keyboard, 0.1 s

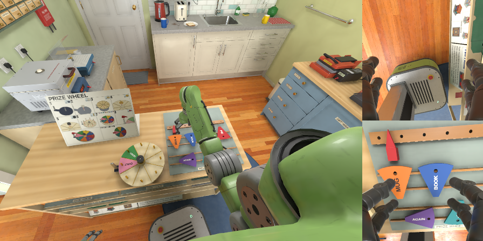R 47 647 449, 0 100 0, 99 0 12, 80, tips 19 -48 147, 18 48 147, -18 48 146, -18 -49 146. L -414 926 -85, 0 100 0, -4 0 100, 126, tips 18 74 147, 18 -74 147, -18 -74 147, -18 74 147. Base. Head -20 52. Camera 1611, 2 79 62, 100 -2 0

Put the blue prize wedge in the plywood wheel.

R> d8 f10 w4
